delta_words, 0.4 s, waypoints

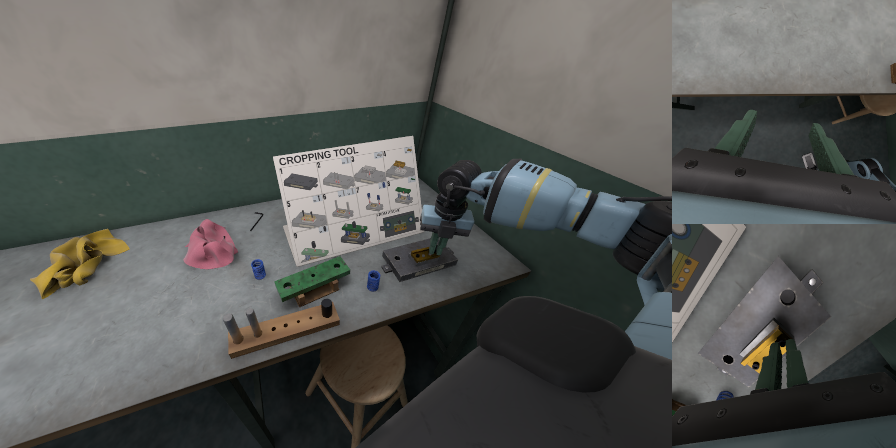R 265 483 489, 0 100 0, 97 0 -22, 8. L -469 401 44, -5 89 46, 99 0 10, 68. Base. Head -32 39. Camera 547, 0 63 78, 100 0 0

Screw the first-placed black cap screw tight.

R right 0 ccw 10 open 15 L right 0 B500500500 E502500
